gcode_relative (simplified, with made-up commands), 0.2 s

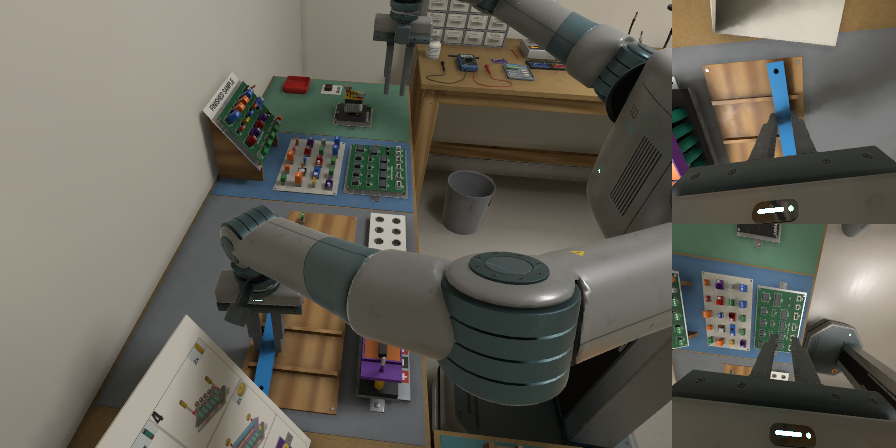R 557 -317 235, 1 1 -100, -100 -7 -1, 28. L 709 313 22, 0 0 -100, 99 14 0, 25. Base. Camera 539 695 669, 11 -74 -67, -98 -17 3

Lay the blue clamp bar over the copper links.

T2 G91 G1 X-0.2 Y0.0 Z12.0 A0.0 B0.0 C0.0 S13.7
